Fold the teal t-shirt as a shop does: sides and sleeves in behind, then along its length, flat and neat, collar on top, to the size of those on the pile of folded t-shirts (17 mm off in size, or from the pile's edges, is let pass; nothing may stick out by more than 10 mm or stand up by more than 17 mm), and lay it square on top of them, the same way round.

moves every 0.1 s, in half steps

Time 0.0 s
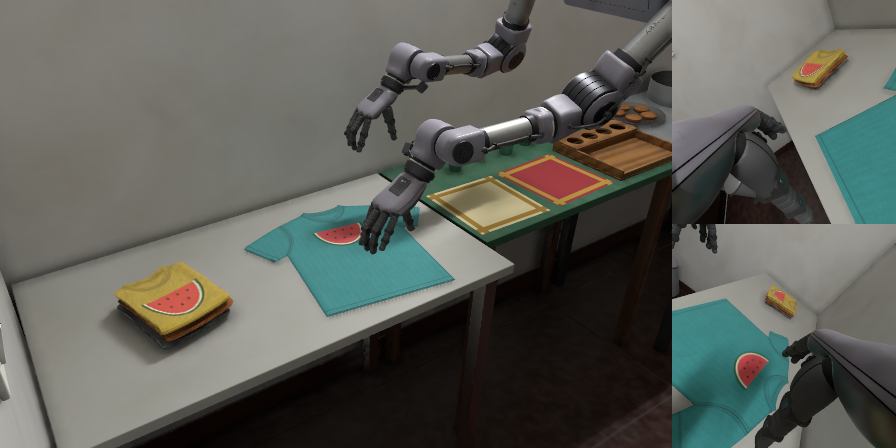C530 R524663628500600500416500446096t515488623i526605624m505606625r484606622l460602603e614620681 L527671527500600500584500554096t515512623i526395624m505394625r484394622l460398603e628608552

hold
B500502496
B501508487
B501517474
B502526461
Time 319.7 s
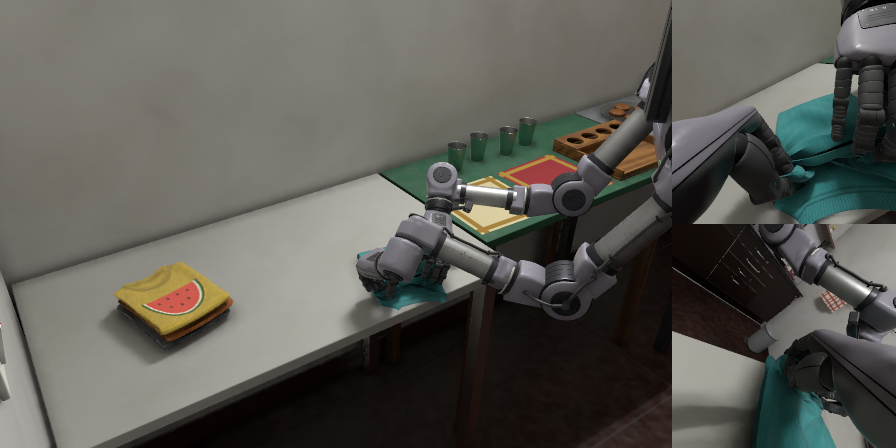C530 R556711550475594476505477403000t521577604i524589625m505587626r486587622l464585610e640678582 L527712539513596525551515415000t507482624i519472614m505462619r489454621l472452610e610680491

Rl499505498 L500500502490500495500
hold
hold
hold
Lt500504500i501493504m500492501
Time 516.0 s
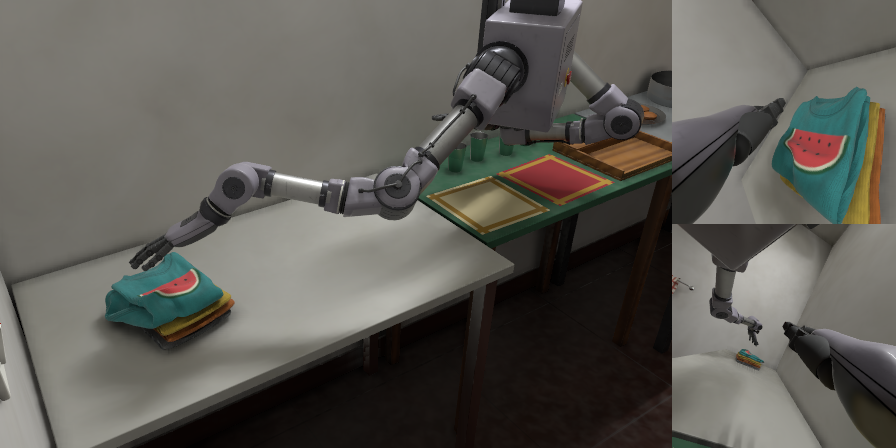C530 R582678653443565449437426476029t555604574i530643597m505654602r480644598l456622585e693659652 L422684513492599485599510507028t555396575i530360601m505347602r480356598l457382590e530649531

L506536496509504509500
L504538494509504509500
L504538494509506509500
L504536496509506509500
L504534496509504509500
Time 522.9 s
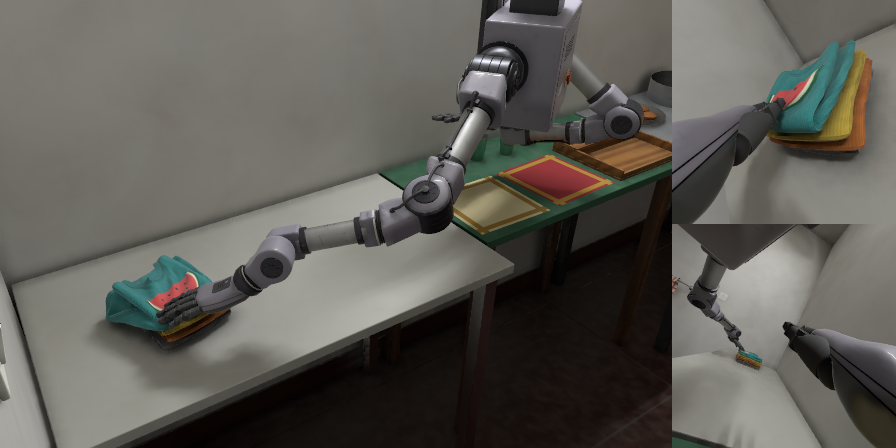C530 R582678653443565449437426476029t555604574i530643597m505654602r480644598l456622585e693659652 L434708499479598497598521503030t555396575i530357597m505346602r480356597l456378585e545648518

L500468500
L500466500m500500499
L500464502498500498500
L498464502498498496500
L496462502496498496500
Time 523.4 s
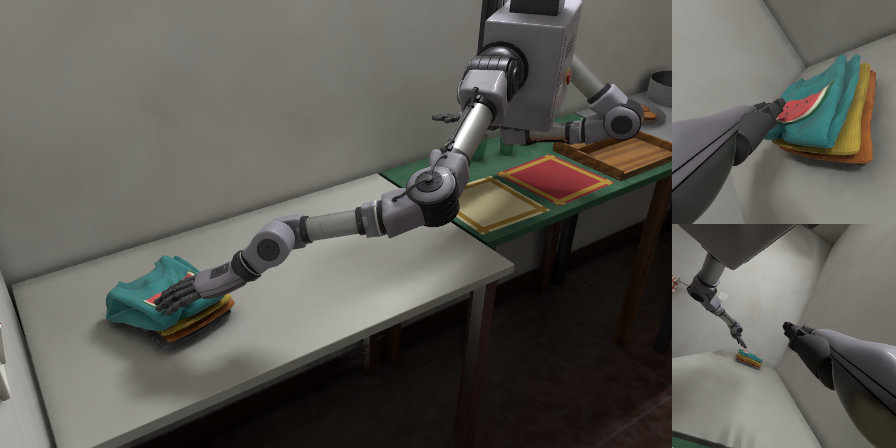C530 R582678653443565449437426476029t555604574i530643597m505654602r480644598l456622585e693659652 L434700499481598495598520503029t555396575i530357597m505347602r480356597l456378585e547641514

L496464504496498494500
L494462506494496494500
L491460511494496494500
L489460511495496492500
L487460515495498492500
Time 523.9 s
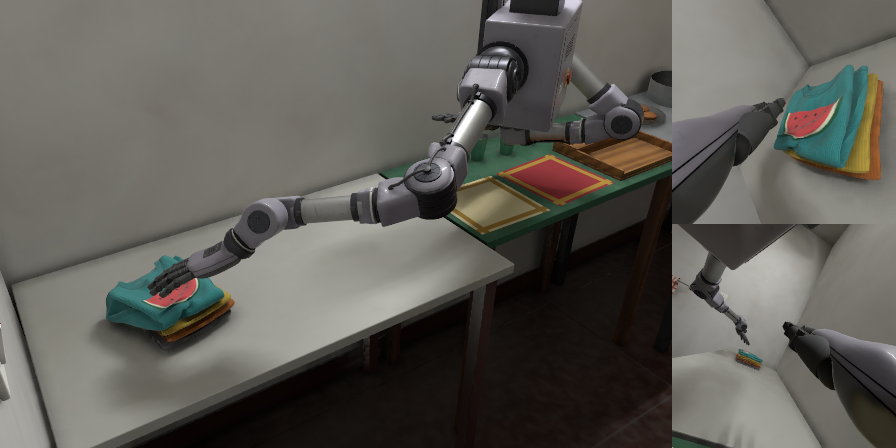C530 R582678653443565449437426476029t555604574i530643597m505654602r480644598l456622585e693659652 L432690501486599490599515506029t555396575i530357597m505347601r480356597l456378585e545637513

L485462517493498492500
L485466517494496494500
L483466519494496494500
L481468519493496492500
L477470522493496492500
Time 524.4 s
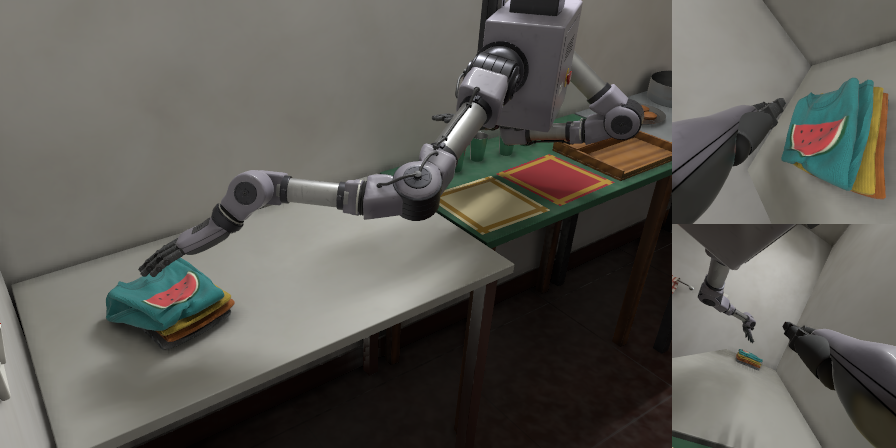C530 R582678653443565449437426476029t555604574i530643597m505654602r480644598l456622585e693659652 L429681505492599485599509508029t555396575i530357597m505347601r480356597l456378585e538641519

L477472524494498494500
L479474523494498494500
L479476521494498494500
L479480523496498494500
L479482523496498494500
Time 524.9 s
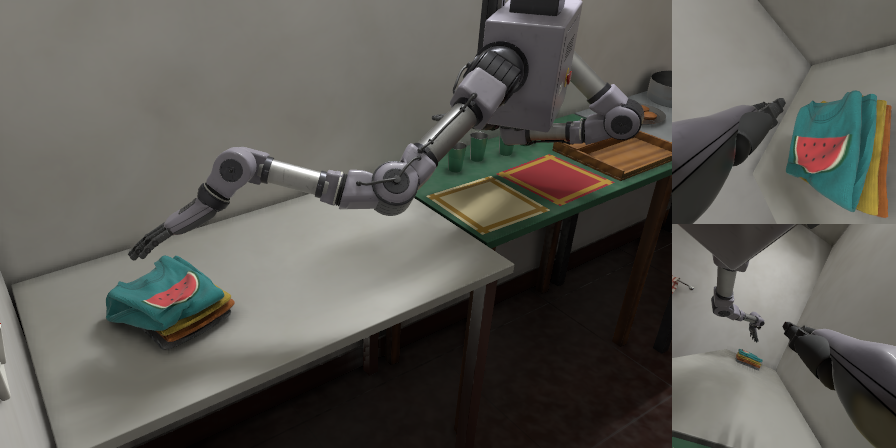C530 R582678653443565450437426476029t555604574i530643597m505654602r480644598l456622585e693659652 L423674511498598480599504510029t555396575i530357597m505347601r480356597l456378585e527646532

L481486519496498496500
L485488515496498496500
L491492511
hold
hold
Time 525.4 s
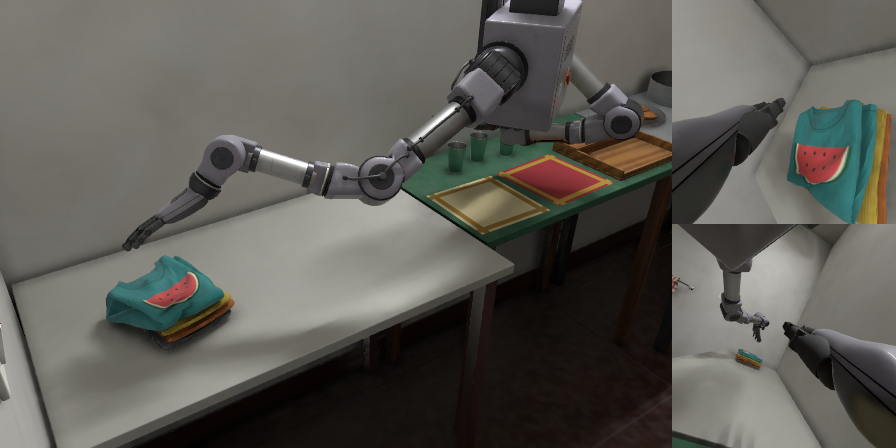C530 R582678653443565449437426476029t555604574i530643597m505654602r480644598l456622585e693659652 L420671515501598478599502511029t555396575i530357597m505347601r480356597l456378585e521646540

hold
hold
L500510500502500502500
L502520500504502504500
L504528500504502506500
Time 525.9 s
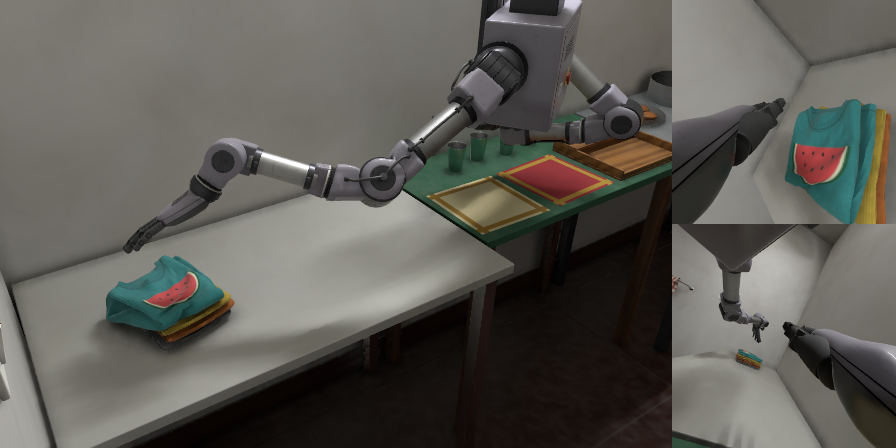C530 R582678653443565449437426476029t555604574i530643597m505654602r480644598l456622585e693659652 L420673515500598479599503511029t555396575i530357597m505347601r480356597l456378585e522647539

L504528500507504508500
L504530500507504508500
L504532500509504507500
L502534500509504507500
L502534498509504509500
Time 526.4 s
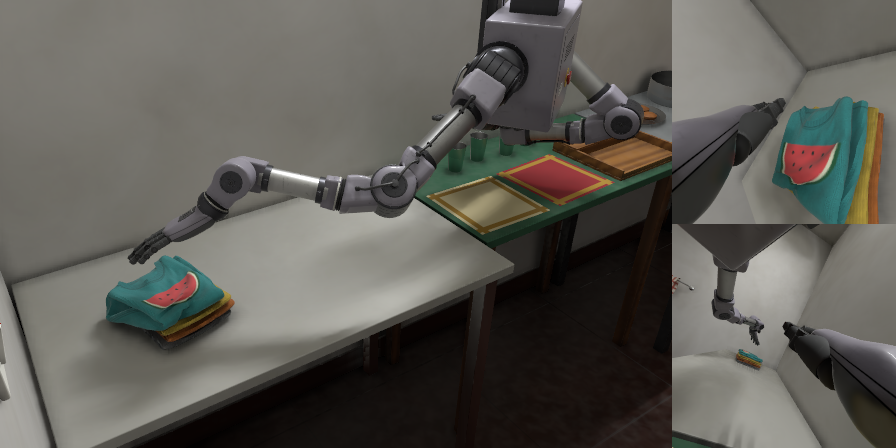C530 R582678653443565449437426476029t555604574i530643597m505654602r480644598l456622585e693659652 L421681515493599485599509507029t555396575i530357597m505347601r480356597l456378585e528649533

L502536498509504509500
L504538498509504509500
L504536498511504509500
L502536498511506509500
L502534498511506509500
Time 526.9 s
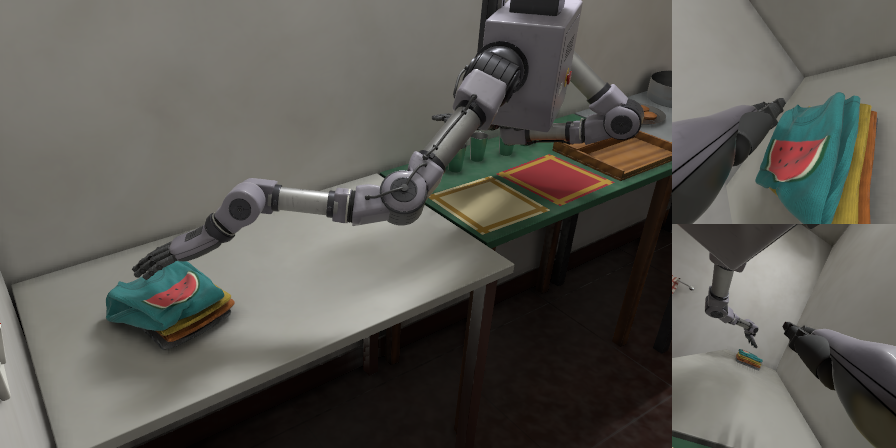C530 R582678653443565449437426476029t555604574i530643597m505654602r480644598l456622585e693659652 L421691515484599494599516504029t555396575i530357597m505347601r480356597l456378585e534651529

L500534500509504509500
L498534500507502508500
L496534502
L494530502
L492528503
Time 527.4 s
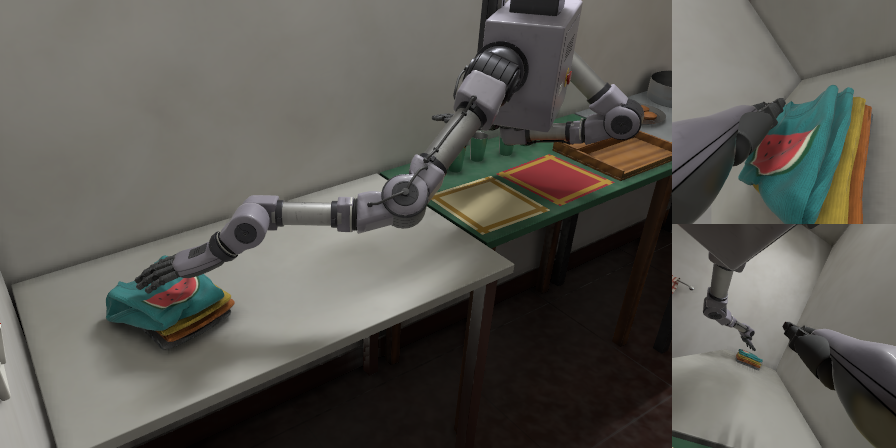C530 R582678653443565449437426476029t555604574i530643597m505654602r480644598l456622585e693659652 L420699515479598499598521503029t555396575i530357597m505347601r480356597l456378585e534653531

L492526503
L494524502
L496522502
L498522500
L498518500
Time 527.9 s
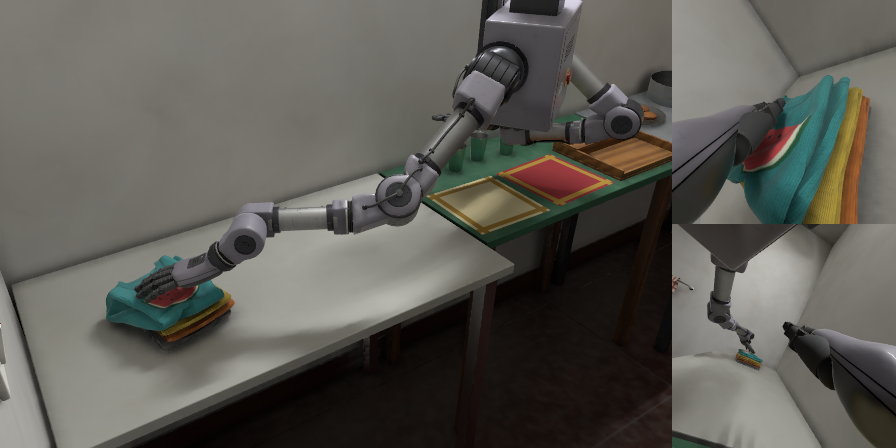C530 R582678653443565449437426476029t555604574i530643597m505654602r480644598l456622585e693659652 L419706515479598499598521503029t555396575i530357597m505347601r480356597l456378585e531656536

L498516502
L498514502
L500512500
L500506502
L498502504
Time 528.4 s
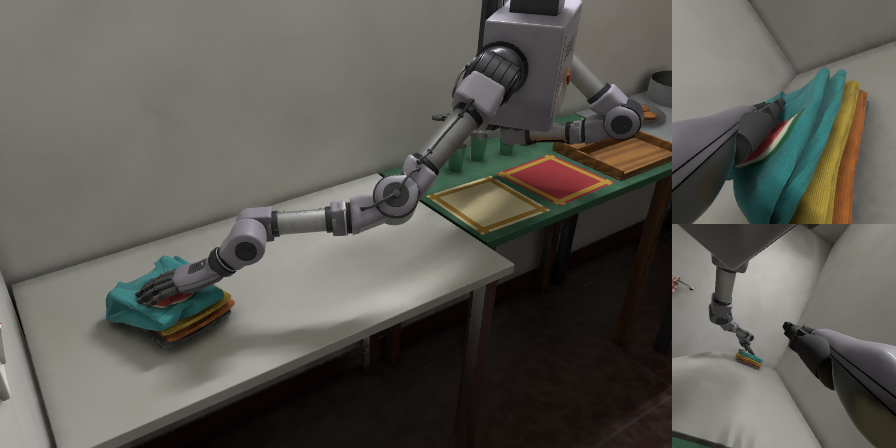C530 R582678653443565449437426476029t555604574i530643597m505654602r480644598l456622585e693659652 L419709516479598499598521503029t555396575i530357597m505347601r480356597l456378585e530656538

L498502506
L498500506
L498500506
L499500508
L497500508
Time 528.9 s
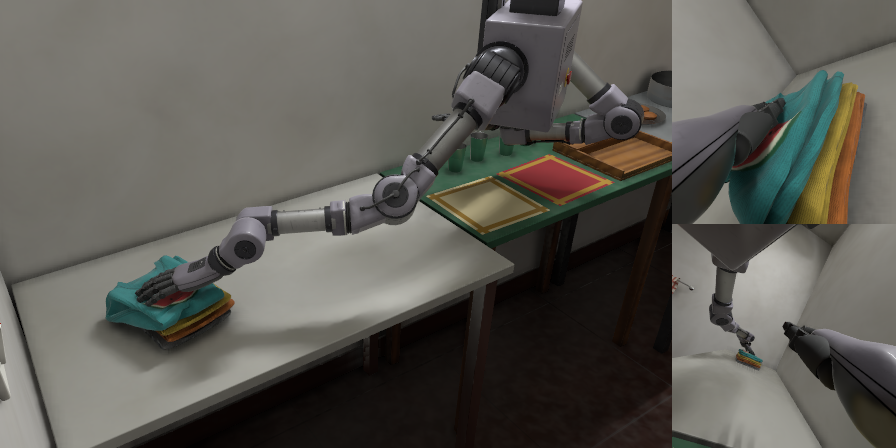C530 R582678653443565449437426476029t555604574i530643597m505654602r480644598l456622585e693659652 L418709517479598499598521503029t555396575i530357597m505347601r480356597l456378585e530657538

L499502508
L497500508
L499500508
L497500510
L499500508
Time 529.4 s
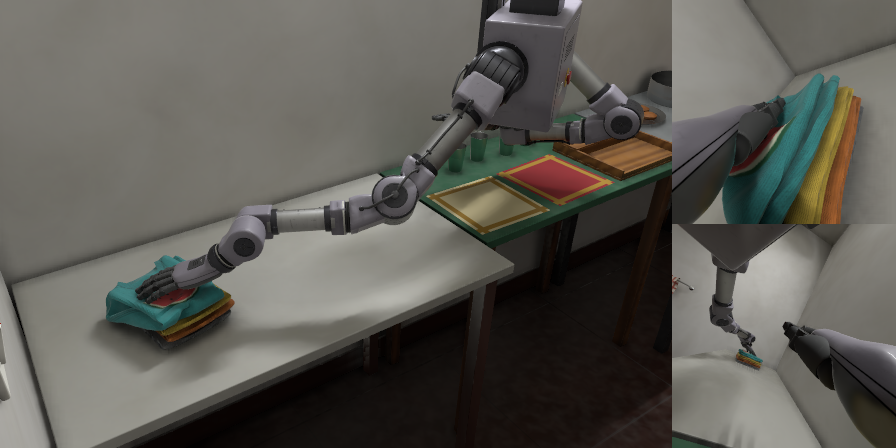C530 R582678653443565449437426476029t555604574i530643597m505654602r480644598l456622585e693659652 L418709520479598499598521503029t555396575i530357597m505347601r480356597l456378585e530658540

L499500508
L499500508
L497502508
L497500508
L498500506
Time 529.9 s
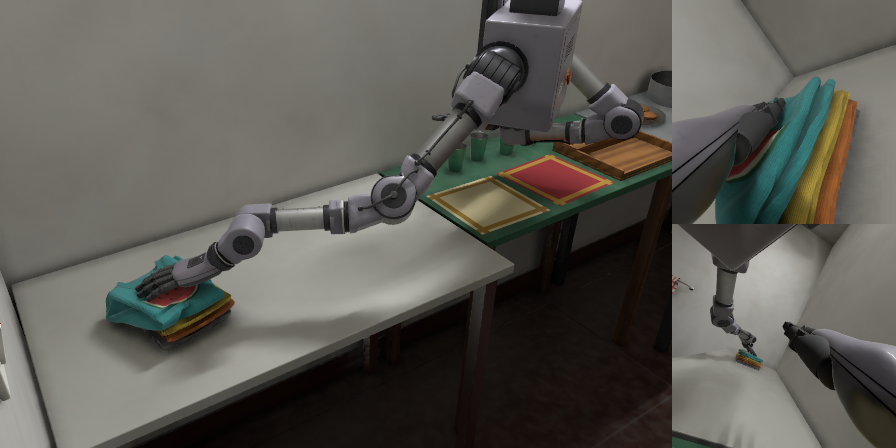C530 R582678653443565449437426476029t555604574i530643597m505654602r480644598l456622585e693659652 L417709522479598499598521503029t555396575i530357597m505347601r480356597l456378585e529658541

L500500504
hold
hold
hold
L500486500
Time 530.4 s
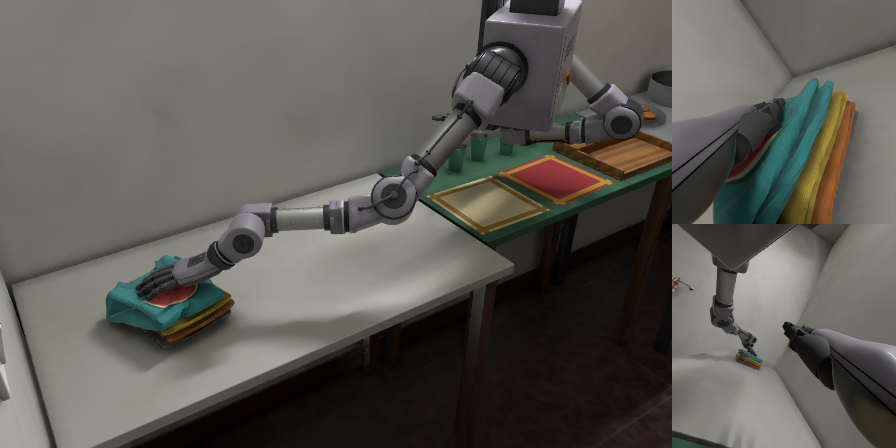C530 R582678653443565449437426476029t555604574i530643597m505654602r480644598l456622585e693659652 L417709522479598499598521503029t555396575i530357597m505347601r480356597l456378585e530658541

L502472500
L504462500
L506460500
L504460500
L502462502500498500500
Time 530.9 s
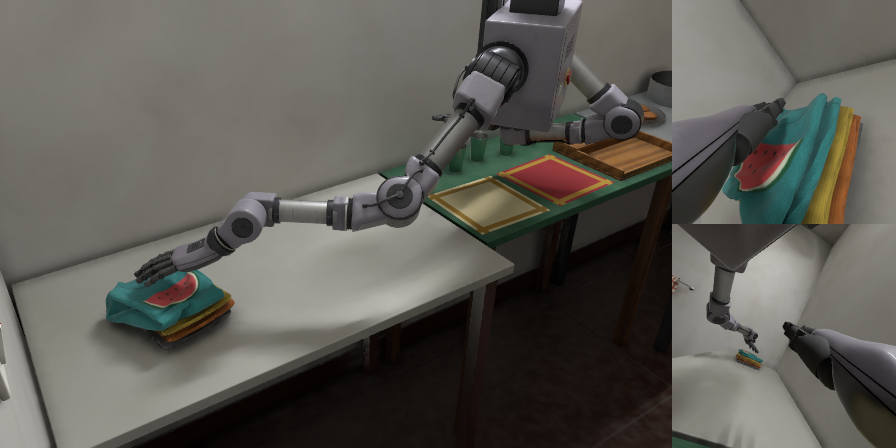C530 R582678653443565449437426476029t555604574i530643597m505654602r480644598l456622585e693659652 L418699522479598498598521503029t555396575i530357597m505347601r480356597l456378585e532657536

L500462504500492502500
L499464508500488502500
L495466512500486504500
L489466517500486504500
L487468521500486504500
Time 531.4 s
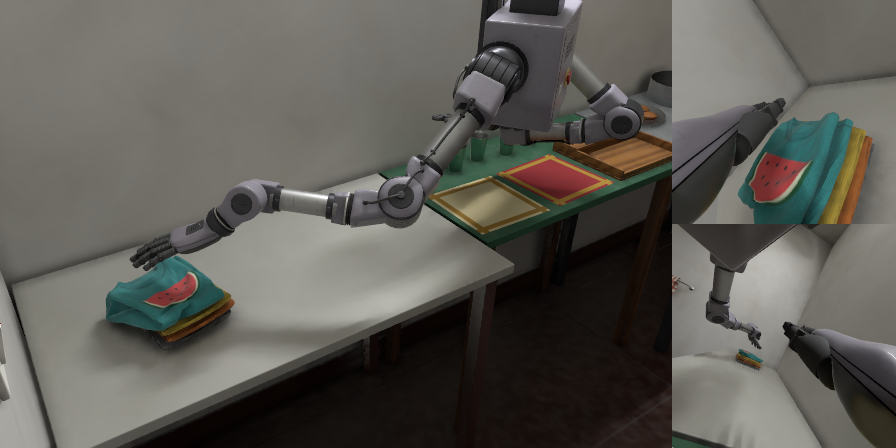C530 R582678653443565449437426476029t555604574i530643597m505654602r480644598l456622585e693659652 L416690525477597496596524514029t555396575i530357597m505347601r480356597l456378585e533656535

L485472523500486504500
L484476527498486504500
L484478529498486502500
L482482529500488502500
L482486529500488502500
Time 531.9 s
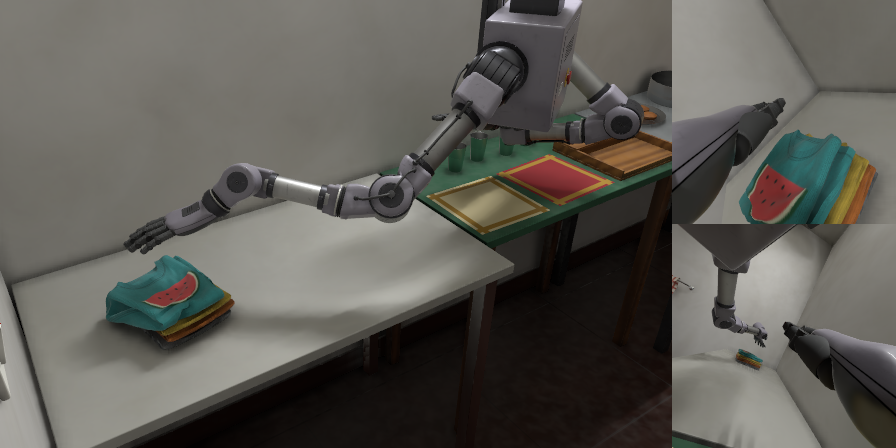C530 R582678653443565449437426476029t555604574i530643597m505654602r480644598l456622585e693659652 L412684532475596493593526526029t555396575i530357597m505347601r480356597l456378585e528659543

L484490527500490502500
L485492523500492502500
L491496515
L496500504498498500500
hold
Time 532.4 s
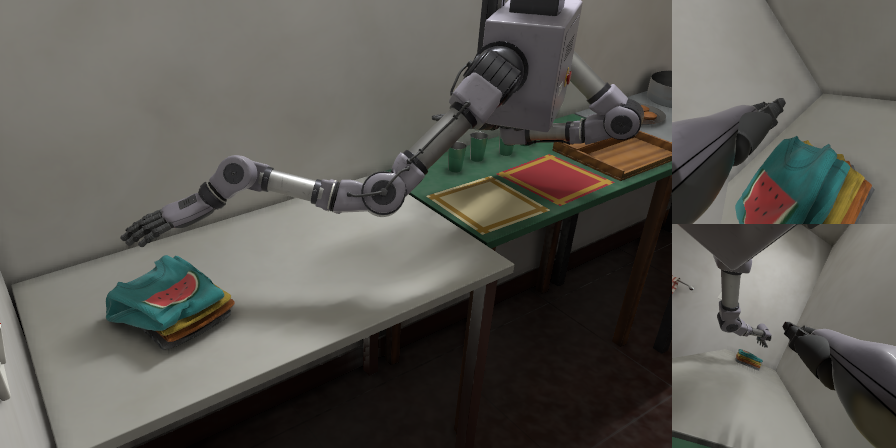C530 R582678653443565449437426476029t555604574i530643597m505654602r480644598l456622585e693659652 L410683536474596491591527530029t555396575i530357597m505347601r480356597l456378585e525660550

hold
hold
Lt511508504i499505505m500502503
Lt523533520i498515515m500513512r501505506l500501502
Lt514562538i497524520m500524518r502517515l502506508
Lt480585545i497530521m500538519r503524518l503513513
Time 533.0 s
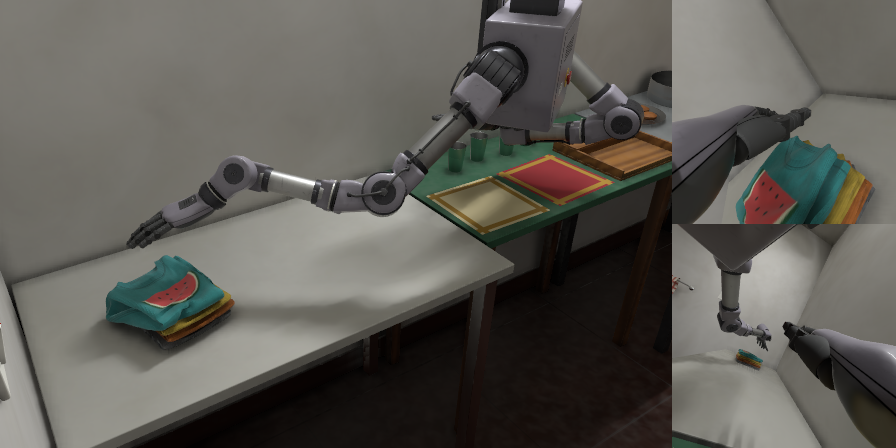C530 R582678653443565449437426476029t555604574i530643597m505654602r480644598l456622585e693659652 L410683536474596491591527530053t576439603i528376615m505365617r481367608l457381590e525660550

Lt442586530m500534512r503528517l503515514
Lt446556512i499514506r502520510l502510508
Lt467530498r501514505
Lt487511497i500502501l501504503
hold
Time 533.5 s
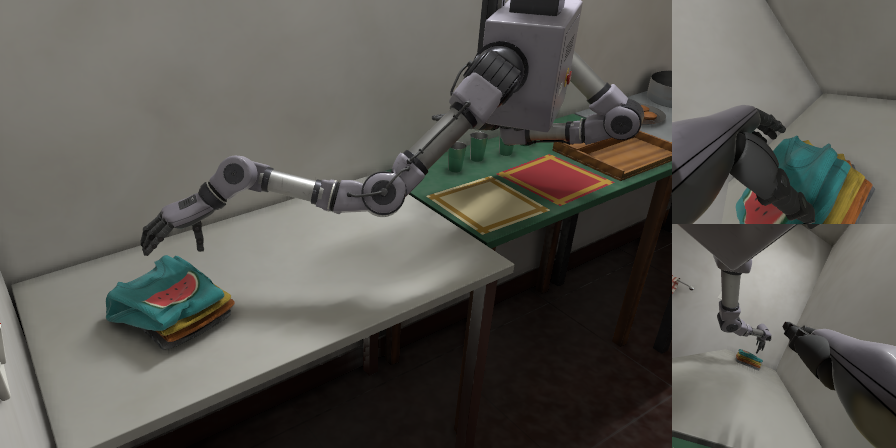C530 R582678653443565449437426476029t555604574i530643597m505654602r480644598l456622585e693659652 L410683535474596491591527530096t516512623i526394624m505393625r484394621l460395602e525660550

L500500502500498500500t497493501i499508502m500503500r500503500l501505503
L498500506500496502500t499488501i499512501m500507500r501506500l501506503
L497500512500494502500t500488501i499514501m500510500r501509500l502507504
L495500514500494502500t500490500i499511500m500511500r501510500l502507503
L493500514500492500500t500490500i499510500m500511500r501510500
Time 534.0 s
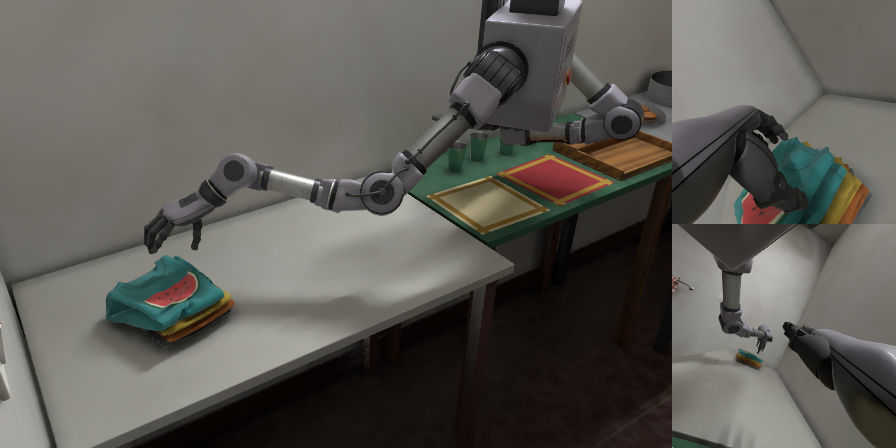C530 R582678653443565449437426476029t555604574i530643597m505654602r480644598l456622585e693659652 L409683538473596490590528534074t515497624i524411626m505405625r485405621l462406607e524660552

L495500514498492500500t500489500i499510500m500510500r501511500l501505502
L495500516498490502500t500489500i499511500m500511500r501511500l501506502
L495504516498490502500t500489500i499511500m500511500r501511500l502509502
L493504514500488502500t500491500i500505500m500511500r501511500l502510501
L493502514500488502500t500498500i500504500m500505500r500505500l502510500
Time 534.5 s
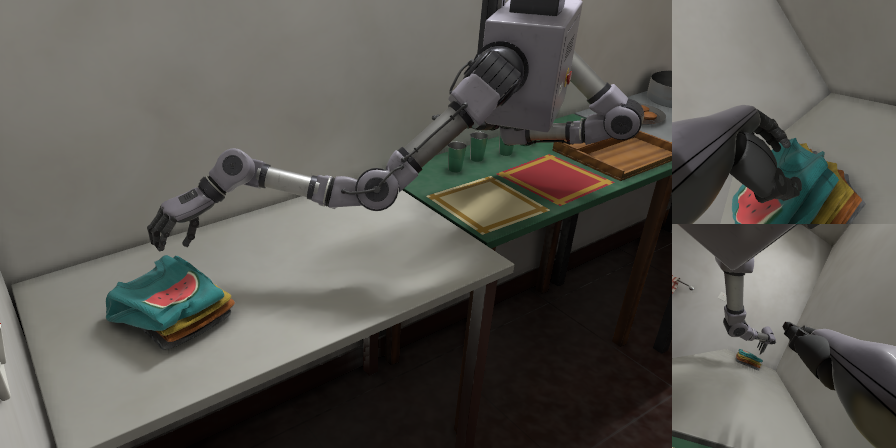C530 R582678653443565449437426476029t555604574i530643597m505654602r480644598l456622585e693659652 L407683541473595487586530542043t515482624i523425626m505422625r486422621l465418609e522661559

L495502512498488502500t500498500m500505500r500505500l501505500
L497504512498490502500t500500499i500502500m500501500r500504500l501505500
L497506510498488502500t501487498i499508498m500504499l501505500
L497506508498488502500t500499500i500500499m500502500r500501500l501503500
L496506506498488502500t500497500i500501500l500502500
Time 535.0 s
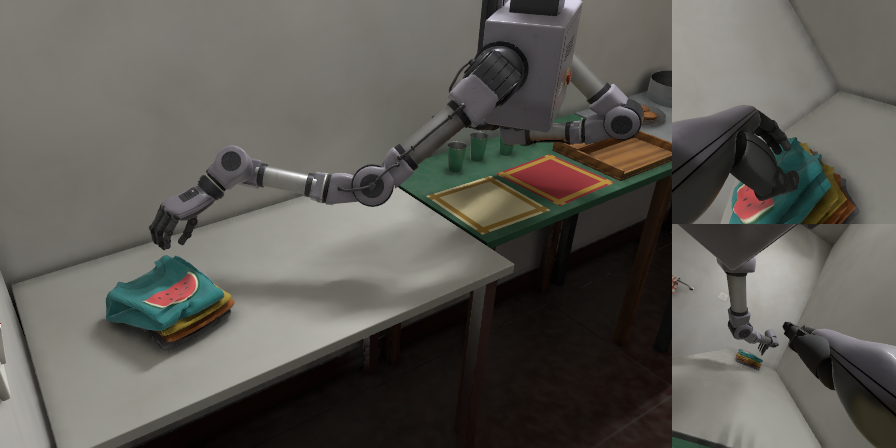C530 R582678653443565449437426476029t555604574i530643597m505654602r480644598l456622585e693659652 L406684544473595483580532550033t515476624i523430624m505426625r487426621l466425609e520661565

L498506504500490502500t500505501i500496501
L500508502500492502500
L500514502498494500500r500501500
L500518500498494500500i500499500
L500520500500494502500
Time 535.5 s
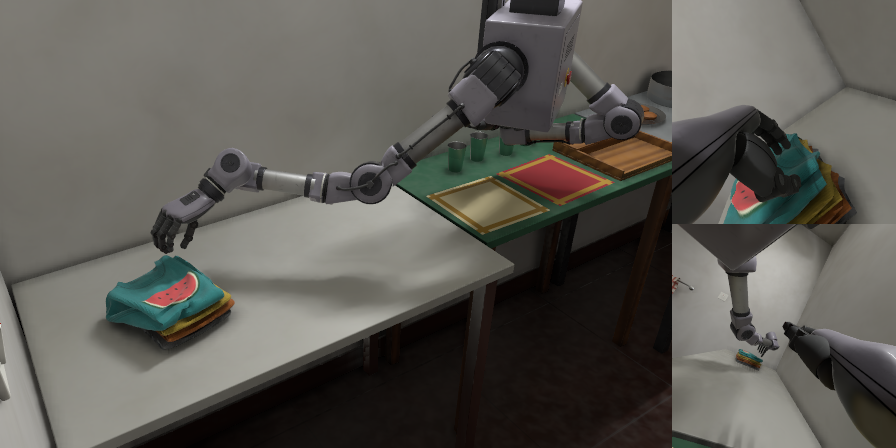C530 R582678653443565449437426476029t555604574i530643597m505654602r480644598l456622585e693659652 L406687544473594480576533556038t515480624i523427625m505426625r487427621l466426609e519661568

L500520500500494502500
L502522500
L500520502498496500500
L500518500
L498512500
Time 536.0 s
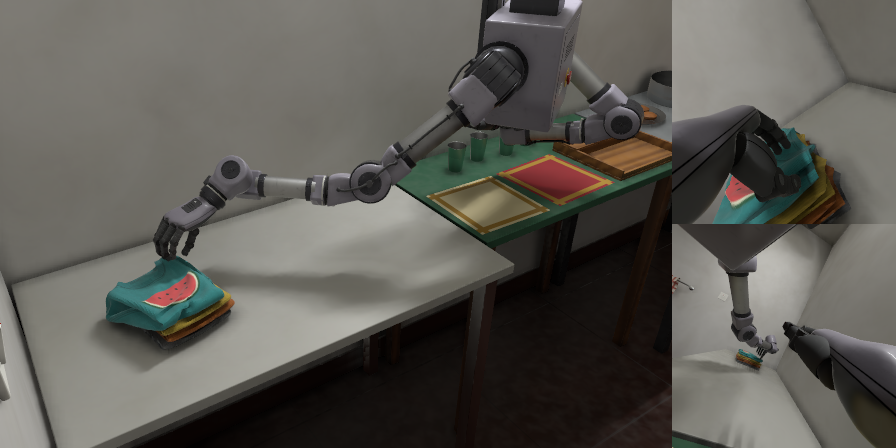C530 R582678653443565449437426476029t555604574i530643597m505654602r480644598l456622585e693659652 L406692544473594479574534558038t515480624i523427625m505426625r487427621l466426609e519662570

L500510498500498500500
L500510500
L500508500
L500508500
L500506500
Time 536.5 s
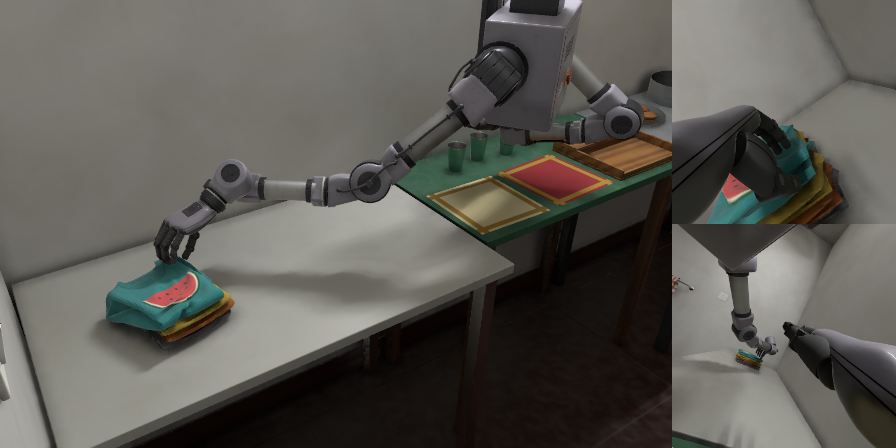C530 R582678653443565449437426476029t555604574i530643597m505654602r480644598l456622585e693659652 L406695544474594478573534559038t515480624i523427625m505426625r487427621l466426609e519662571

L500506500
hold
hold
hold
L498498500502500500500t500497500i500503500m500503500r500502500l501503500
L496498498502500498500t500495500i500505500m500505500r500505500l501505500
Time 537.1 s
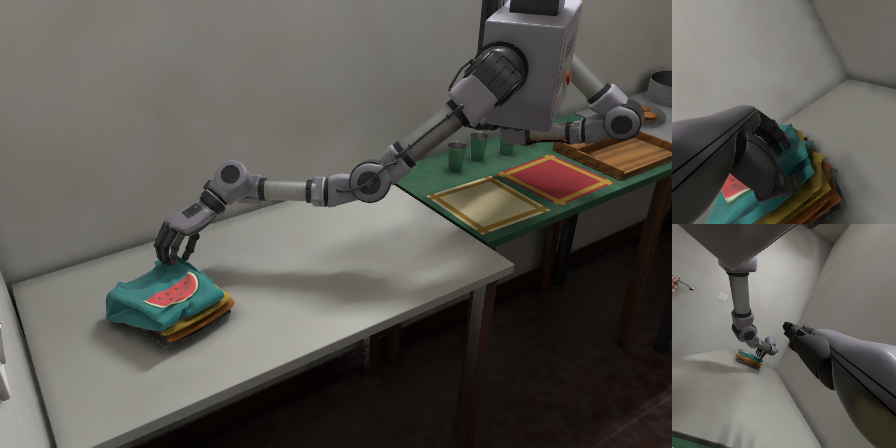C530 R582678653443565449437426476029t555604574i530643597m505654602r480644598l456622585e693659652 L406695544474594479574534559035t515478624i523428625m505428625r487428621l467427609e519662571

L496498496504500496500m500505500l501505500
L496502494t500496500i500505500m500505500r500505500l501505500
L496504494502500496500t500496500i500505500m500505500r500505500l501505500
L494504496504500496500t500496500i500505500m500505500r500505500l501505500
L494504496504500496500t500496500i500505500m500505500r500505500l501504500
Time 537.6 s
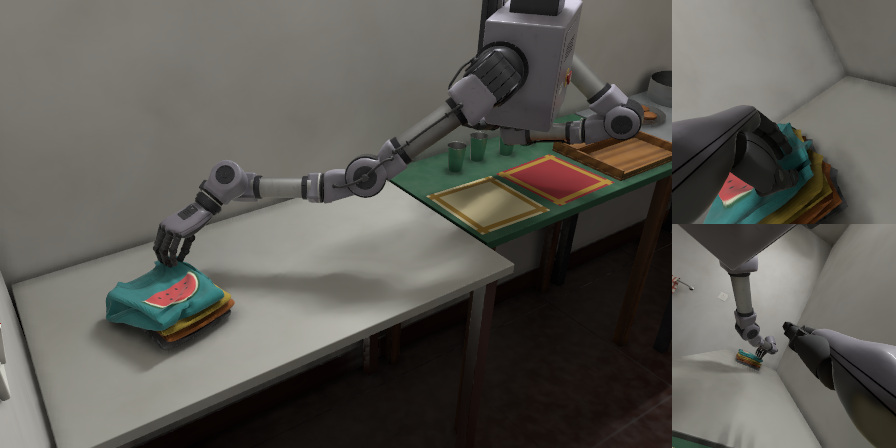C530 R582678653443565449437426476029t555604574i530643597m505654602r480644598l456622585e693659652 L405696543477596482575529560021t515472624i522436625m505436625r488436621l468435609e516659572

L494504494t500496500i500505500m500505500r500505500l501504500
L496504494502500496500t500496500i500505500m500505500r500505500l501504500
L496504496504500496500t500496500i500505500m500505500r500505500l501504500
L494502496504500496500t500496500i500505500m500505500r500505500l501504500
L496502496t500496500i499505500m500505500r500505500l501504500
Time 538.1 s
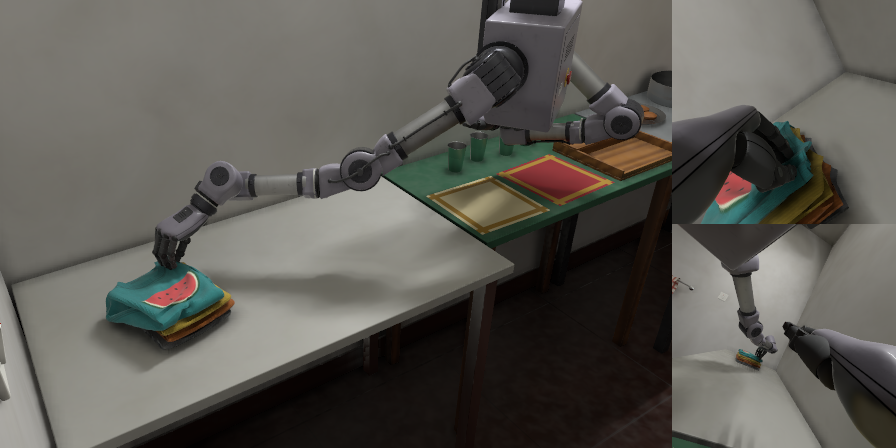C530 R582678653443565449437426476029t555604574i530643597m505654602r480644598l456622585e693659652 L403697542480597484576525560008t515466624i521444626m505444625r488444622l470441609e513655573

L498502498502500498500t500495500i499506500m500505500r500505500l501505500
Lt500495500i499506500m500505500r500505500l501505500
Lt500495500i499507499m500506500r500505500l501505500
L500500498t500493499i499507498m500507499r500505500l501505500
Lt500495499i500504499m500503499r500504500l501505500
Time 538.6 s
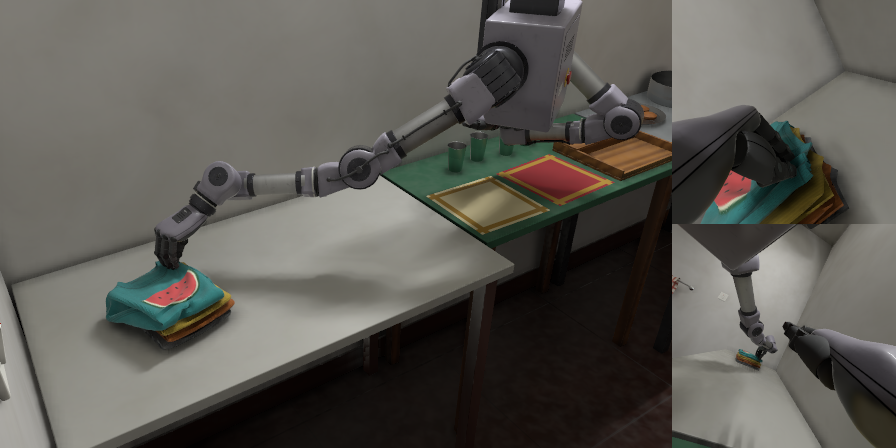C530 R582678653443565449437426476029t555604574i530643597m505654602r480644598l456622585e693659652 L403697542481597485576524561002t515465626i521449626m505448627r489451622l471449609e513654573

Lt502479493i499512495m500507496
Lt504465484i498520491m500511494
Lt506456476i498525488m500514492
Lt506456476
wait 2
L500498502t506456476i498525487
L500494504
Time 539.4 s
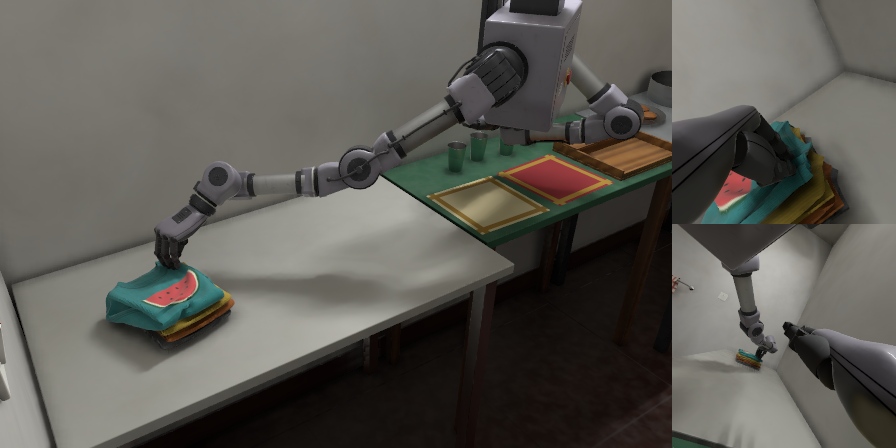C530 R582678653443565449437426476029t555604574i530643597m505654602r480644598l456622585e693659652 L403697542481597485576524561000t515464625i521450626m505448627r489452622l472452609e513654573

L500494506
L502494506m500515492
L502494506500502500500
L502496506500504500500
L502498506500504500500
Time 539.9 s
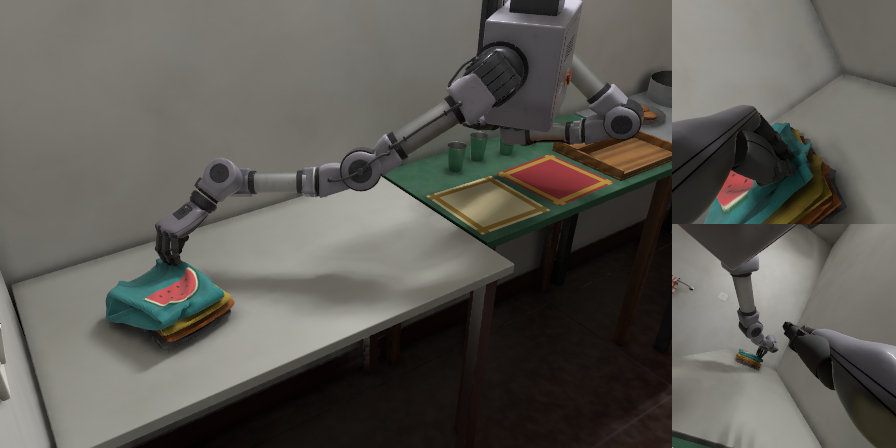C530 R582678653443565449437426476029t555604574i530643597m505654602r480644598l456622585e693659652 L404695543481597485577524560000t515463625i521449626m505448627r489452622l472452609e513655572

L502500506500504500500
L502498506500504500500
L502498506500504500500
L502498506500504500500
L502500506500504500500
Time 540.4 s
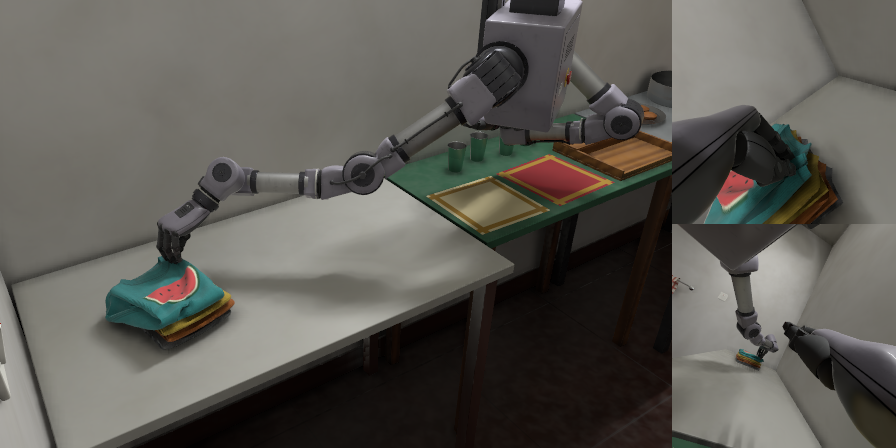C530 R582678653443565449437426476029t555604574i530643597m505654602r480644598l456622585e693659652 L404695545480597486579524557000t515463625i521449626m505448627r489452622l472452609e515657572

L502500504500504500500
L500500504500504500500
hold
L500500502
hold
hold
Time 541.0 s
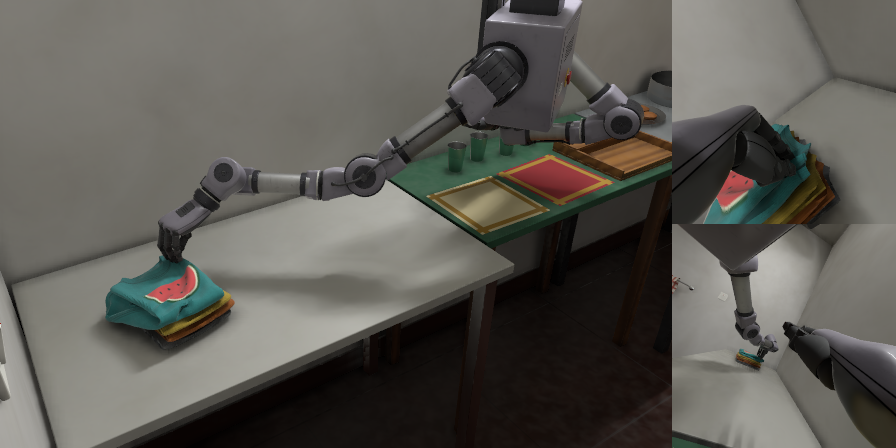C530 R582678653443565449437426476029t555604574i530643597m505654602r480644598l456622585e693659652 L405695546480597486580524555000t515463625i521449626m505448627r489452622l472452609e516658571

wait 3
L502500502
L504500504500502500500
hold
L504502504500502500500
L504502504500502500500
